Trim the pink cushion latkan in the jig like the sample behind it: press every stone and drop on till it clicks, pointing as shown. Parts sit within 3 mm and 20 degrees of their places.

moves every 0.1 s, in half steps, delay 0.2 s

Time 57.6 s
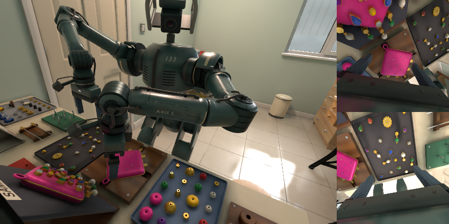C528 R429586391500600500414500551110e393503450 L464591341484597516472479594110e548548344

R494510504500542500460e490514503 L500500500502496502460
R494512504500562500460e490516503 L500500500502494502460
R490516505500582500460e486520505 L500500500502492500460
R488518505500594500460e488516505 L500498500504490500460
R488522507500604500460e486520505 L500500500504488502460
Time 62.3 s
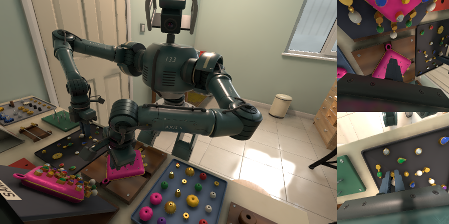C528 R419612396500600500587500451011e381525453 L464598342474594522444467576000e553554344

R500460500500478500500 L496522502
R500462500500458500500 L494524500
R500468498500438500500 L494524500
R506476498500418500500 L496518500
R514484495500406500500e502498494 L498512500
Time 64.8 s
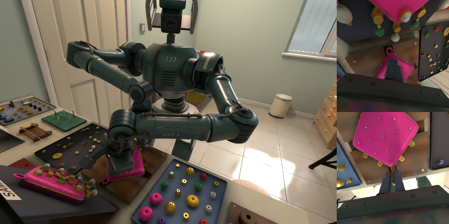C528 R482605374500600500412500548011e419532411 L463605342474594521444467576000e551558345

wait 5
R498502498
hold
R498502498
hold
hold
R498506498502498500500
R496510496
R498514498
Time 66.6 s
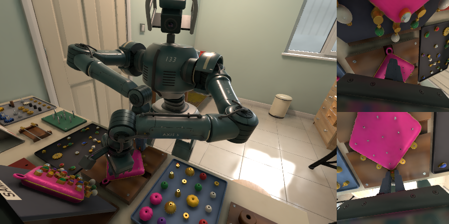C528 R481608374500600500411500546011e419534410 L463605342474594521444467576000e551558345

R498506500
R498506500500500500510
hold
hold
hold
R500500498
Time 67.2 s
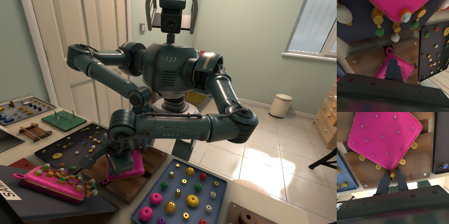C528 R481609374500600500411500546021e418534410 L463605342474594521444467576000e551558345

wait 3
R500488498
R500476498502500498500
R498476498
R496488498500500500479
R498496496
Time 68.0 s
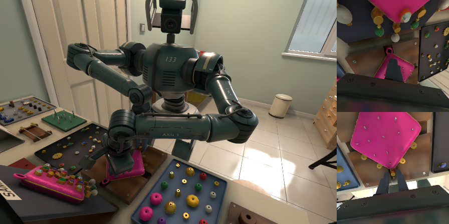C528 R481606374500600501411500546021e418533411 L463605342473594521444467576000e551558345

R498502494
R498506494
R498508496
R498510498
R498512498e504498498
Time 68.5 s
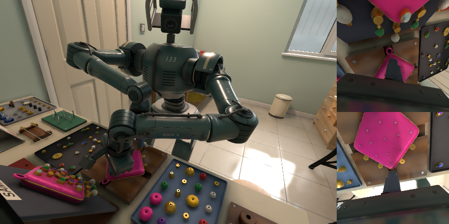C528 R481605373500600500411500546000e418533411 L463605342473594521444467576000e551558345

R498510500
R500508500
R500508500
hold
hold
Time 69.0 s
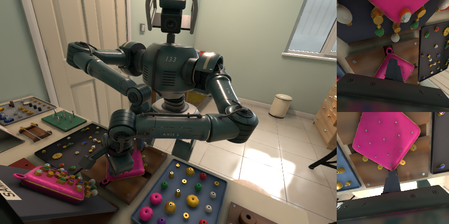C528 R481606373500600500411500546000e419532411 L463605342473594521444468576000e551558345

R500514500
R500520500
R500526500
R498530500
R500532500
R498534500
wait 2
R498528500
R498520500
R498514500
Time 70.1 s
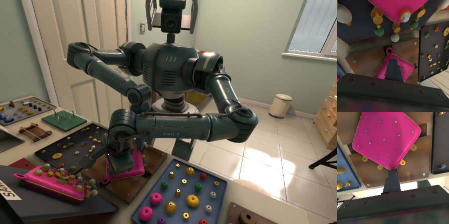C528 R481607373500600500411500546000e419533410 L462605342473594520444468576000e551558345

R500508500
hold
R500508500
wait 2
R498494500 L502512500
R498482500500500500520 L504504500500500498520
R492474504500502500500 L512490501500498496500
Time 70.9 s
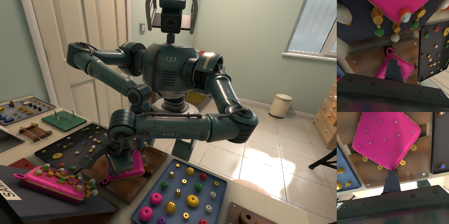C528 R481606373500600500411500546000e418532411 L462605342473594521444467576000e551558345

R483474509 L526474499500496496500e520478497
R469480516500504500500 L546452499498494494500
R457486526500506500500 L566440500496490492500
R442492531500508500500 L586432499497488490500
R430494534500508500500 L604428500497486488500
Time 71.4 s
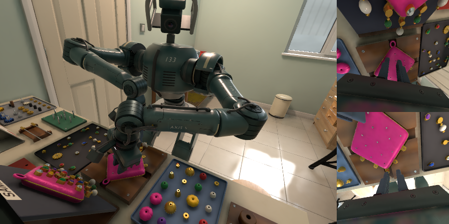C528 R475600376500600500413500549020e412529415 L472596342477596518439471574020e559552345

R420496532502508500500 L612424500497484488500
R412496527502510500500 L618422499495482486500
R407498519500510500500e441496561 L622426499495482486500
R401502511500510500500e447498561 L622432499495482486500
R396504502502510500500e453504559 L622440499495482486500
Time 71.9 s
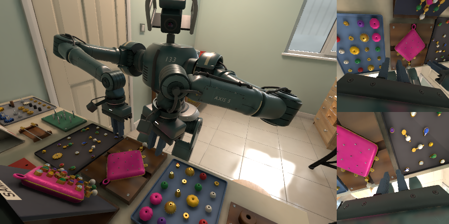C528 R453599384501600500417501556020e395527429 L502577341485598511426482565020e581543350

R392508494502510502500 L620448499495482486500
R393514486500508502500 L616460500495484488500
R395520480500508500500 L610472500495484488500
R407526481500508500500 L596484499495486490500
R421528482500506502500 L580494498494488492500
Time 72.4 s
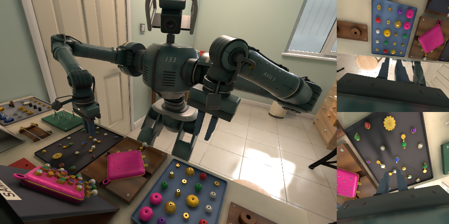C528 R425601381501600500422501563020e385531443 L533564341495600503415494552020e601540363

R445526485500504502500 L558502499496492494500
R464522490 L536506498498496496500
R484518495500502500500 L516504499
R496512498 L504502500
L500502500
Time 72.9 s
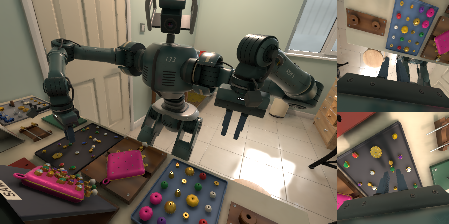C528 R412608378501600501425500566020e383535445 L547564341499600500412500547020e609541371

hold
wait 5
R500500502
hold
hold
hold
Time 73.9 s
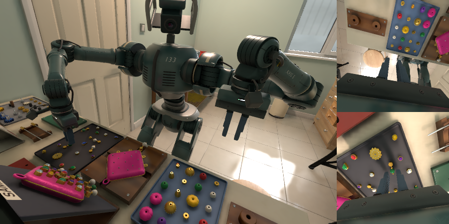C528 R412608378501600500425500566020e383535445 L547564341500600500412500547020e609541371

R500506500500500502500
R500510498
R500514498
R500514498
R500512500
R500510500498500500500
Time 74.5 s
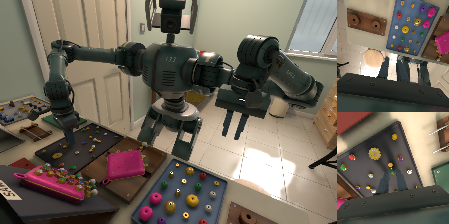C528 R412610378500600501425499566020e383536444 L547564341500600500412500547020e609541371

R500508500
hold
hold
R500500500500500500480
hold
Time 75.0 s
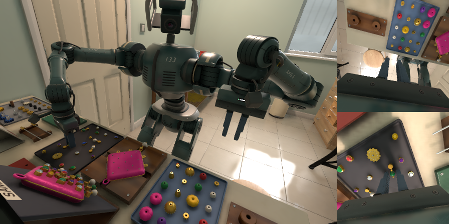C528 R412612378500600500425500566020e383537444 L547564341500600500412500547020e609541371

hold
hold
hold
hold
R500488500
R502474500e502480500
